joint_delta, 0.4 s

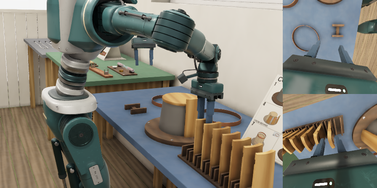R joints 93 89 -113 125 -105 77 -140, 310 -393 962, -1 -7 -100, 2 100 -7, 34. L joints 92 62 -100 114 -81 73 -53, 401 219 1023, -4 -25 -97, -98 22 -1, 61. Torso joints 489. Base. Camera -355 -1211 1330, 45 85 -28, 89 -45 4

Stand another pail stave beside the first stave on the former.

R493499496501488490506466
